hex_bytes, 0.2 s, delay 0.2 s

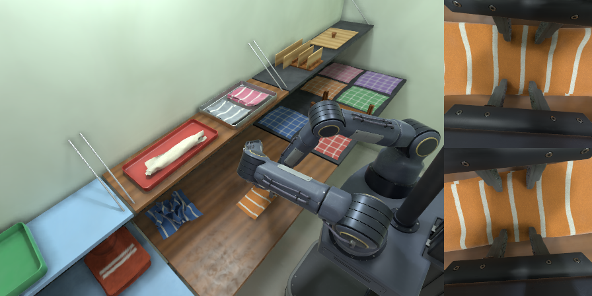R 157 998 717, -12 98 13, 72 0 70, 39. L 96 997 781, 12 98 -12, -71 0 -70, 39. Base. Camera 1013, -7 69 73, 100 10 0

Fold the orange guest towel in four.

800800800800800800B46800800800800800800B4D800800800
